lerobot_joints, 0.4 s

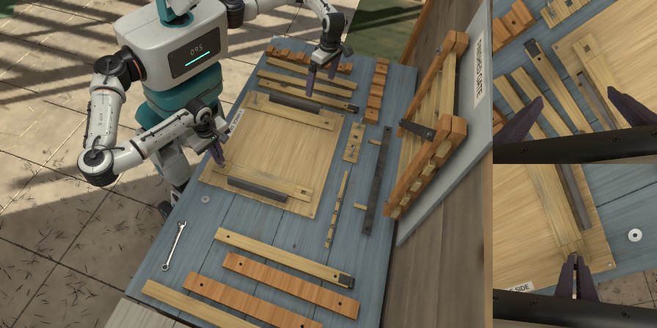R joints 82 44 -88 132 80 -81 94, 334 -97 65, 7 17 -98, -10 -98 -18, 6. L joints 83 80 -74 115 92 -98 35, 380 390 128, 0 0 -100, 0 -100 0, 128. Torso joints 364. Base. Camera 903 -533 1023, -41 41 -81, 70 71 0
{"right_j1.pos": 81.7, "right_j2.pos": 43.6, "right_j3.pos": -87.8, "right_j4.pos": 131.6, "right_j5.pos": 79.7, "right_j6.pos": -81.3, "right_j7.pos": 94.0, "right_grip.pos": 5, "left_j1.pos": 82.6, "left_j2.pos": 79.7, "left_j3.pos": -74.4, "left_j4.pos": 114.6, "left_j5.pos": 92.2, "left_j6.pos": -98.1, "left_j7.pos": 35.0, "left_grip.pos": 100, "t1.pos": 364.0, "forward.pos": 0.0, "left.pos": 0.0, "turn_left.pos": 0.0}

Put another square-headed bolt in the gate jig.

{"right_j1.pos": 83.7, "right_j2.pos": 32.9, "right_j3.pos": -90.1, "right_j4.pos": 123.9, "right_j5.pos": 83.1, "right_j6.pos": -89.3, "right_j7.pos": 96.9, "right_grip.pos": 0, "left_j1.pos": 82.7, "left_j2.pos": 79.7, "left_j3.pos": -74.4, "left_j4.pos": 114.7, "left_j5.pos": 92.2, "left_j6.pos": -98.1, "left_j7.pos": 35.1, "left_grip.pos": 100, "t1.pos": 363.9, "forward.pos": 0.0, "left.pos": -0.1, "turn_left.pos": 0.0}
